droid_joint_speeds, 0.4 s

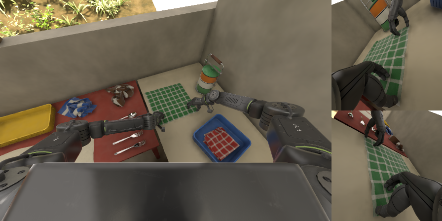R joints 57 40 -96 64 122 -32 -72, 528 -196 813, 0 1 -100, 38 92 1, 46, tips 13 10 105, 20 69 105, 5 68 105, -8 33 55, -18 33 50. L joints 40 31 -89 98 7 -54 68, 432 37 812, 1 0 -100, -92 38 -1, 46, tips 13 -10 104, 20 -68 105, 5 -68 105, -8 -34 55, -18 -33 50. Torso joints 843. Base. Head 0 60. Camera 121 -1 1496, 50 0 -87, 0 -100 0

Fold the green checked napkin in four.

[-0.01, -0.02, 0.02, -0.04, 0.01, -0.02, -0.02, 0.43, 0.000, 0.000, 0.000, 0.000, 0.000, 0.000, 0.000, 0.000, 0.000, 0.000, 0.000, 0.000, 0.000, 0.000, 0.000, 0.00, -0.01, 0.00, -0.02, 0.01, 0.01, -0.01, 0.42, 0.000, 0.000, 0.000, 0.000, 0.000, 0.000, 0.000, 0.000, 0.000, 0.000, 0.000, 0.000, 0.000, 0.000, 0.000, -0.001, 0.000, 0.000, 0.000, 0.00, 0.00]
